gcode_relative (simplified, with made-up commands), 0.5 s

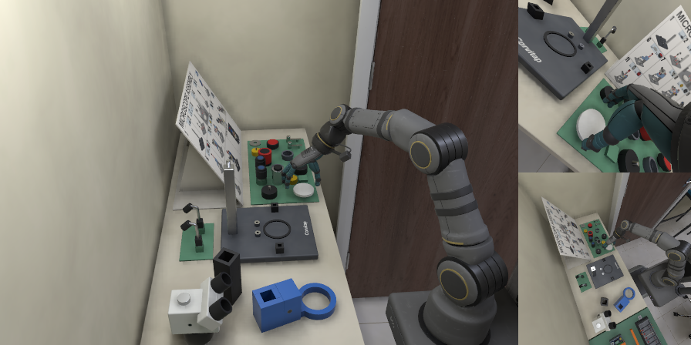R 345 -398 863, 0 0 -100, 100 0 0, 72, tips 13 -3 104, 18 81 105, 3 81 105. Base. Camera 509 605 1597, -4 -82 -57, -100 6 -2

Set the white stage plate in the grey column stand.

G91 G1 X-2.1 Y-1.6 Z-16.3 A0.0 B0.0 C0.0 S71.5
